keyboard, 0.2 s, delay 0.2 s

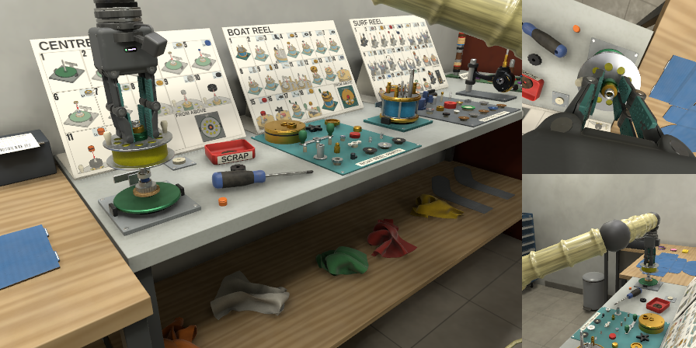R -202 168 600, 0 100 0, -80 0 -60, 27. Base. Camera 313, -1 39 92, 100 3 0

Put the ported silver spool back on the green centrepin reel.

> f2 x27
